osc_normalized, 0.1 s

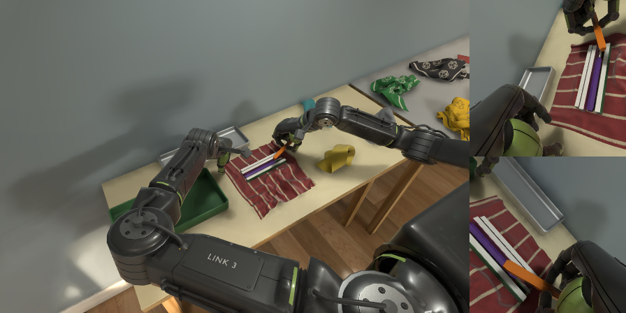R 549 -73 835, -1 0 -100, 95 31 -1, 4, tips 18 31 106, 19 55 107, 7 45 64, -10 42 58, -22 42 53. L 565 148 859, 0 0 -100, -71 70 0, 17, tips 15 -25 124, 15 -71 126, 6 -44 74, -10 -40 66, -21 -39 60. Base. Camera 53 390 1515, 59 -32 -74, -50 -87 -2

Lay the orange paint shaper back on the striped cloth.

[0.003, 0.041, 0.002, 0.000, 0.002, -0.042, 0.99, 0.000, 0.000, 0.000, 0.000, 0.000, 0.000, 0.000, 0.000, 0.000, 0.000, 0.000, 0.000, 0.000, 0.000, 0.000, 0.017, 0.012, 0.008, 0.000, 0.001, -0.069, 0.65, 0.000, 0.000, 0.000, 0.000, 0.000, 0.000, 0.000, 0.000, 0.000, 0.000, 0.000, 0.000, 0.000, 0.000, 0.000, 0.000, 0.000, 0.000]
